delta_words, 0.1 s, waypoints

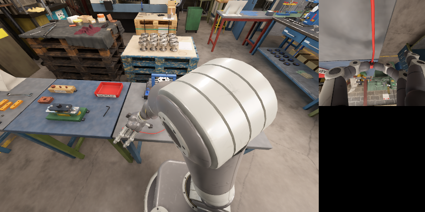R -208 624 324, -65 76 0, -10 -8 -99, 7, tips 0 -17 158, 30 97 176, 0 14 161, -30 96 176. Base. Camera 677, 0 77 63, 100 0 0

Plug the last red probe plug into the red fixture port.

R right 2 up 4 near 1 tipaway 0 close 7t500510494i500497501m500482489r500499500 B500500500
